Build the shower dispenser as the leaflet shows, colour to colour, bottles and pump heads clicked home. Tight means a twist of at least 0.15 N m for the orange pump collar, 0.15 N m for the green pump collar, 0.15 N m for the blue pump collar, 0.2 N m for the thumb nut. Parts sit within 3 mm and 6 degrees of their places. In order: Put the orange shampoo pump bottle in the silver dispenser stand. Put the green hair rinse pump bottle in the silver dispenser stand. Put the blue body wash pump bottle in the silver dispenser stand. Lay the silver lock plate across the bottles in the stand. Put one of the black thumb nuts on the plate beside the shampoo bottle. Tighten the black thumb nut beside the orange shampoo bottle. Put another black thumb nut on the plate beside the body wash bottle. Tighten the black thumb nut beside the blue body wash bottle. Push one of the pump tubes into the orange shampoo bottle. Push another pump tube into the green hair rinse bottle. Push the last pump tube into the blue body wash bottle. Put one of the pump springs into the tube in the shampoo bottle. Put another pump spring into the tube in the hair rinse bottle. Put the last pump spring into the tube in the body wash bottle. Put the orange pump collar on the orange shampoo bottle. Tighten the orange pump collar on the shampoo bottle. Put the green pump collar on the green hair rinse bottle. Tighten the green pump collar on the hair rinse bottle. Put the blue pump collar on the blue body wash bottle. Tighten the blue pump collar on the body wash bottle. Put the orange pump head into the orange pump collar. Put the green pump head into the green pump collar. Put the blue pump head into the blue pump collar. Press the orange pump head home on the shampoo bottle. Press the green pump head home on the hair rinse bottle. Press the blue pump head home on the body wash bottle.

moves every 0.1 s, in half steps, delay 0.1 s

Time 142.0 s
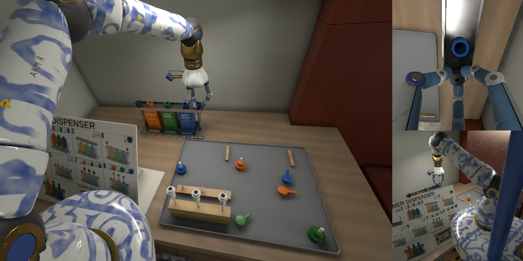C542 R493598394500600501567500574019t500483645i515505646m484511646e443509336

R500498496500616500500
R500498496500616500500e479520508
R500498496500616500500
R499498496500618500500
R499498496500618500500e483518506
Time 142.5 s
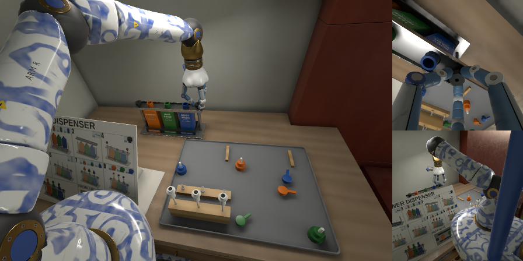C542 R493598394500600500598500479019t500483645i515505646m484510646e438514338

R497498497501618502500
R497498497501616502500t500515492i473493484m523483484
R496498500500616500500e485520506
R496498500500616500500
R494498500500616500500
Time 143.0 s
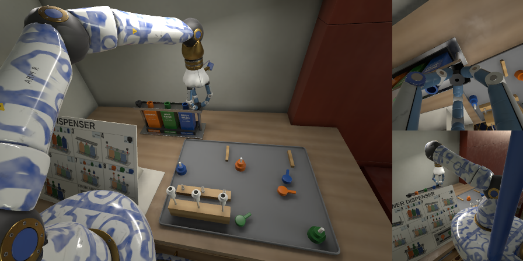C542 R494598394500600500529500404019t500483645i515506646m484510646e435519339

R494498500501614502500e489518504
R494498502501604502500
R494498502500584500500
R494498500500550500500
hold
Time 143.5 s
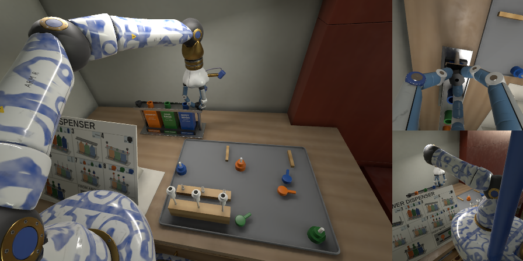C542 R494599393500600500444500417019t500482645i515506646m484510646e433523341

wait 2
R494496502t500508496i486496493m513492493
R494494502t500501500i499500500m501500500
R494492502t500499500i501500500m499500500
R494492502500494500500t500499500i501501500m499501500
R496492501500466500500t500498500m498501500e499496498
